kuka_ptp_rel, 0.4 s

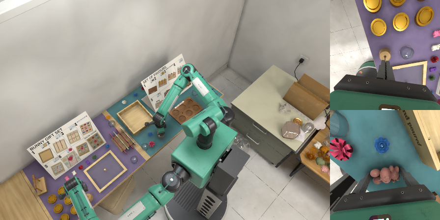R joints 92 25 -120 116 -102 63 39, 441 -73 15, 0 0 -100, 81 -58 0, 88. L joints 95 83 -107 96 89 -78 73, 495 584 103, -1 0 -100, 87 -49 0, 2. Torso joints 651. Base. Camera -147 519 1630, 36 -40 -84, -77 -64 -2

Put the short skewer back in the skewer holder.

R: PTP_REL {A1 0.01, A2 -0.05, A3 0.04, A4 -0.04, A5 0.16, A6 0.08, A7 -0.06}
R: GRIP(83.7)
L: GRIP(0.0)
